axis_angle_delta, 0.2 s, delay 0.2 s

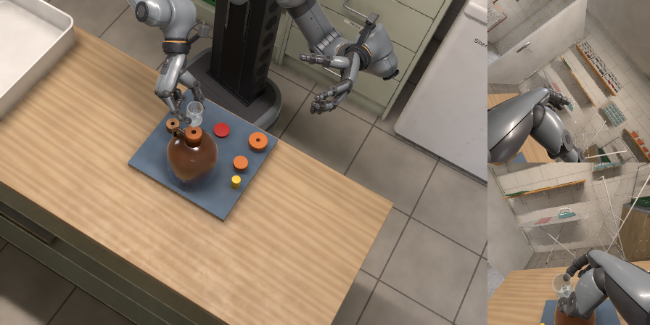R 519 347 279, -7 70 -71, 99 -1 -11, 19, tips 16 21 123, 25 69 125, 6 45 64, -14 43 56. L 314 514 384, 82 -57 8, -57 -82 1, 96, tips 17 13 122, 29 -106 124, 6 -107 125, -18 -107 121. Camera 1087 875 1476, -41 -26 -88, -68 73 10

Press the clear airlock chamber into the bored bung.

right position: 0.3 0.4 -0.2; rotation: 0.89 -0.44 0.08 0.6; gripper: 0.4; thumb: 0.3 1.3 -0.3; index: -0.1 -1.3 -0.3; middle: 0.0 0.0 0.0; ring: 0.0 0.0 0.0
left position: 0.0 -0.1 0.1; rotation: 0.42 -0.26 -0.87 0.1
